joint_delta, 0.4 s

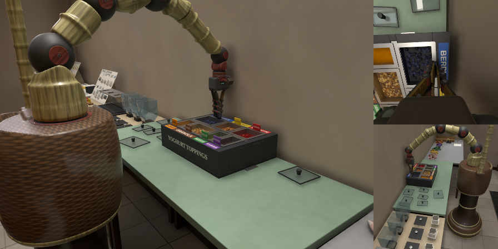R joints -7 47 23 59 0 52 -82, 758 89 131, -2 -1 -100, 100 -1 -2, 3. Torso joints 324. Base. Camera -120 -944 491, 53 80 -29, 83 -56 -3

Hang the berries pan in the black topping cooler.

R500503499497499502500514 B500500500
